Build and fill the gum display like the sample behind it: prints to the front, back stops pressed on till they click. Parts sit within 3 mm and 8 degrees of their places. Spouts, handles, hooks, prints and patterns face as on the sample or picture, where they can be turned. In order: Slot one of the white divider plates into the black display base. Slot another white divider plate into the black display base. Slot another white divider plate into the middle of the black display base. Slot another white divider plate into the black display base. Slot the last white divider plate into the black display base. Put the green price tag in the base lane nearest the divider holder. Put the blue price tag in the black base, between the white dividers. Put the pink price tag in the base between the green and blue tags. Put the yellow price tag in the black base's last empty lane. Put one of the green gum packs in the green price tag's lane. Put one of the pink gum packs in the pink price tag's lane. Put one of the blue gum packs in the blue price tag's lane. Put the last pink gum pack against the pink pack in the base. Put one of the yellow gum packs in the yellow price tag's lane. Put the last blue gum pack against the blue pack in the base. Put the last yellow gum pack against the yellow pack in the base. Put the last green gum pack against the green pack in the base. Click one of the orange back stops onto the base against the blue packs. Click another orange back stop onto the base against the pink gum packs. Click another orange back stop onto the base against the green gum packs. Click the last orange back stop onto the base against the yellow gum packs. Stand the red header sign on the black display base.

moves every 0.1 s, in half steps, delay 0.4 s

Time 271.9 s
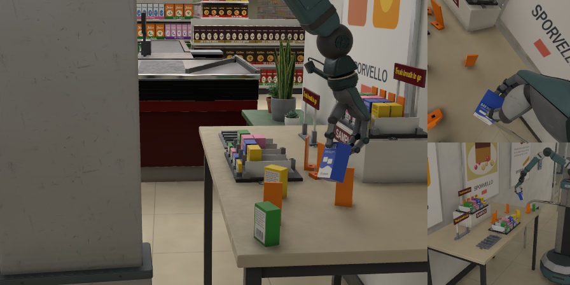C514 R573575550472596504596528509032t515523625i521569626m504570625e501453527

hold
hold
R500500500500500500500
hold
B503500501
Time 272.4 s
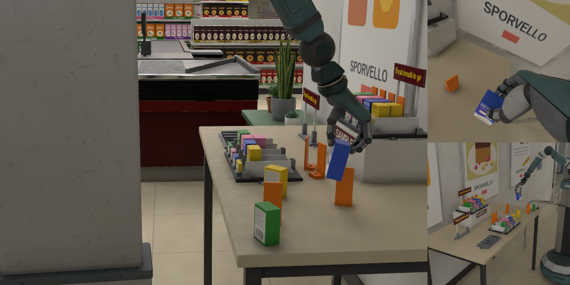C514 R575575551486595528596520482032t515523625i521569626m504570625e500451526

B511500505
B523500510
R499500504 B536500515
B546501518
B555501522
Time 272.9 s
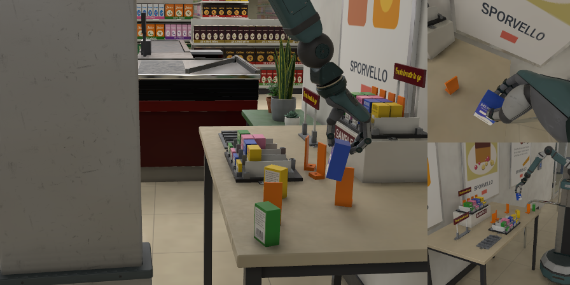C514 R574575553486595528596520482032t515523625i521569626m504570625e500451528

R499498502 B561501524
B565501525
Rt500508498m501498500 B566502527
B566502527
B562502524
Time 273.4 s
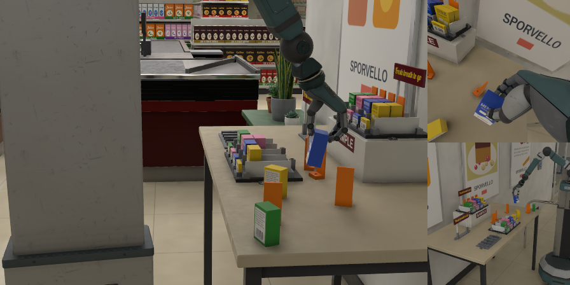C514 R564575592484595526598520490032t515523625i521569626m504570625e493451557

B555501520
B547501518
B537501515
B526501510
B513500504
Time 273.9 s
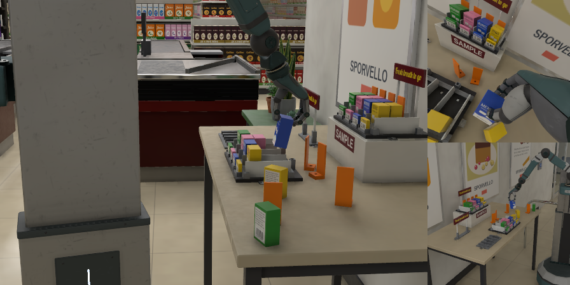C514 R550575633482595525598519498032t515523624i521569626m505570626e480451595

hold
hold
R501500498
hold
hold
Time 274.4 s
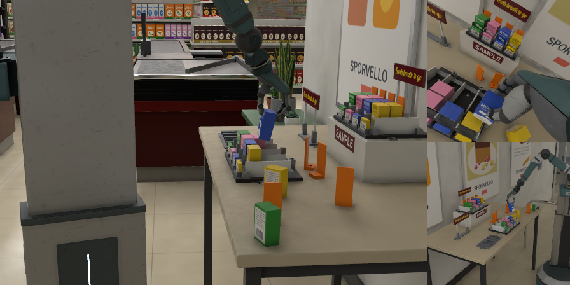C514 R543575648481595524598519501032t515523624i521569626m505570626e475451608

hold
R502498501
R506500521500498500500
R511502545503496499500
R517508572503494499500
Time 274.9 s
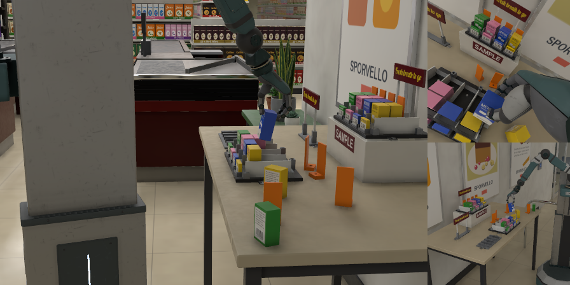C514 R544575647481595524598520501032t515523624i521569626m505570626e475451608

R520518585503492499500t502508499
R516540585503494499500
R511556570503496499500
R506556542503498499500
R501546517
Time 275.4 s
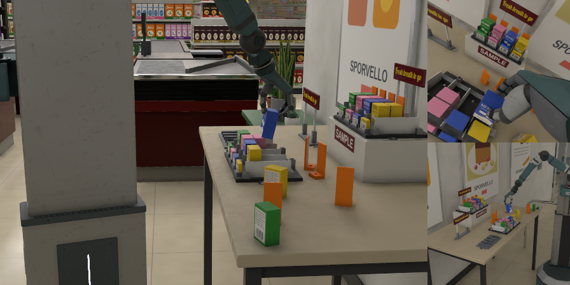C514 R547578663480595525598519506032t515523624i521569626m505570626e477458614

R498524503
R498508499501500498500
hold
hold
hold
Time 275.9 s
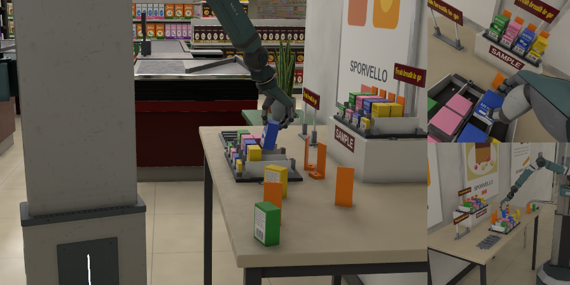C514 R548589671479594526598520508032t516523624i521569626m505570626e480470620

hold
hold
R501498498
hold
hold
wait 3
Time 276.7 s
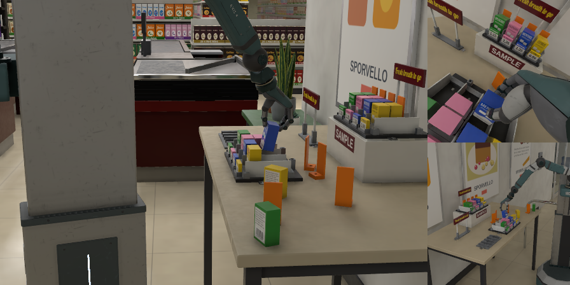C514 R549589670480594526598519508032t516523624i521569626m505570626e480470620

hold
R496512502500498500500
R495526504497496501500
R492538502
R490542501
R488540499
R489536498
R491530499501500498500
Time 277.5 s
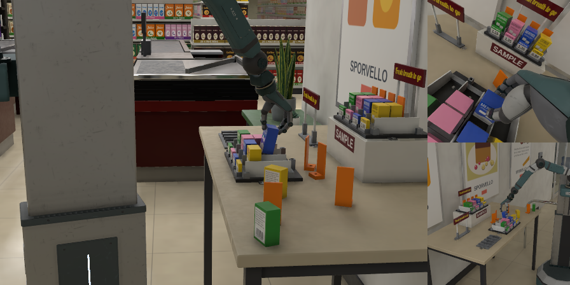C514 R548594671479595525598519510032t516523624i521569626m505570626e481473621

R493522500
R496512499500500500500
hold
hold
hold
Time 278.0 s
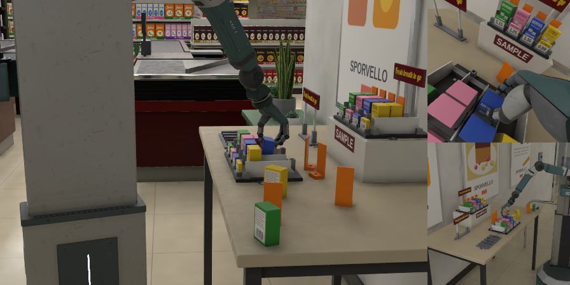C514 R545603671479594525598519510032t516523624i521569626m505570626e482479623

hold
hold
Rt500504499i500497499m500499499
Rt501500500i500499500m500499500
Rt500498500i500502500m500502500
Rt500496500i500505500m500505500
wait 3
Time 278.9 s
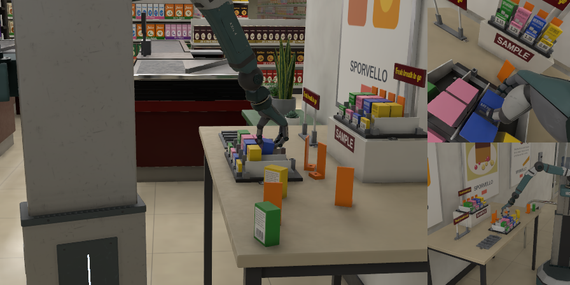C514 R545603671479594525598519510034t516521625i521570626m505570626e483479623

hold
R496498499
R489496498
R487494498
R488492499
R494490501500500500500
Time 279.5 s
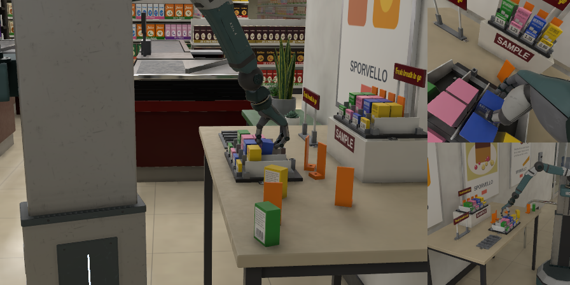C514 R545603671479594525598519510042t515518624i521575626m505575625e482479623

R497490501
R497484501
R498476499
R495468497502510508500i500501500
R487462494502526523500t500501500
